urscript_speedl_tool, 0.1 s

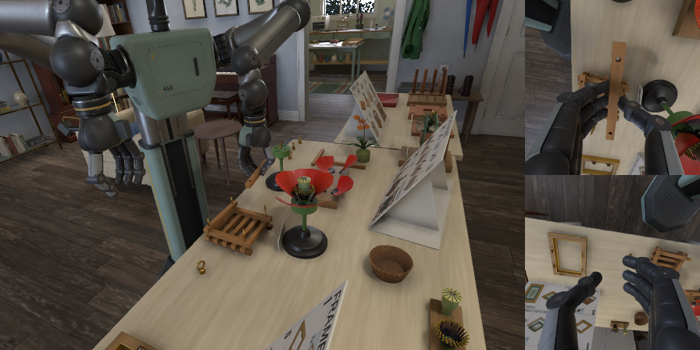R -308 285 530, 1 100 0, 21 0 98, 30, tips 0 -25 145, 23 23 147, 0 23 147, -23 23 147. L -47 422 815, -4 100 2, 94 4 -34, 10, tips 0 16 145, 23 -12 147, 0 -12 146, -23 -12 147. Base. Camera 607, -3 48 88, 100 7 0

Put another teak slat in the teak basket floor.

speedl(in_tool([0.001, -0.003, 0.001, 0.00, 0.00, 0.00]), a=5) # right
rq_move(195) # right
set_thumb([0.000, 0.000, 0.000]) # right
set_index([0.000, 0.000, 0.000]) # right
set_middle([0.000, 0.000, 0.000]) # right
set_ring([0.000, 0.000, 0.000]) # right
speedl(in_tool([-0.235, 0.018, 0.083, 0.06, 0.02, 0.39]), a=5) # left
rq_move(255) # left
set_thumb([0.000, 0.000, 0.000]) # left
set_index([0.000, 0.000, 0.000]) # left
set_middle([0.000, 0.000, 0.000]) # left
set_ring([0.000, 0.000, 0.000]) # left
set_base([0.000, 0.000, 0.00])
